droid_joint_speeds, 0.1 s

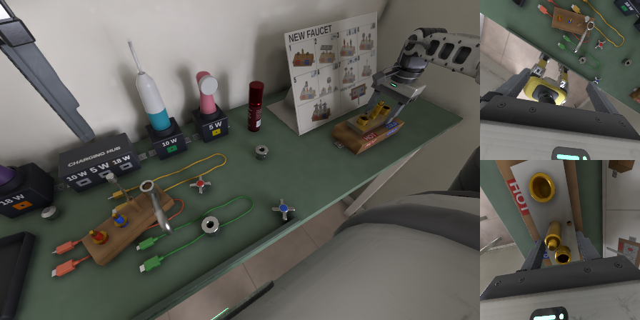R joints 74 83 -87 49 -83 79 -123, 328 -689 70, -1 0 -100, 100 -2 -1, 60. L joints 127 30 -81 117 -48 98 -67, 261 70 358, 0 0 -100, 34 -94 0, 110. Torso joints 477. Base. Head -30 50. Camera 106 -39 463, 55 -32 -77, -51 -86 0

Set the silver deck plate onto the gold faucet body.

[-0.06, -0.06, -0.02, -0.06, 0.04, -0.06, -0.01, 0.54, 0.00, 0.00, 0.00, 0.00, 0.00, 0.00, 0.00, 0.00, 0.000, 0.000, 0.000, 0.00, 0.00, 0.00]
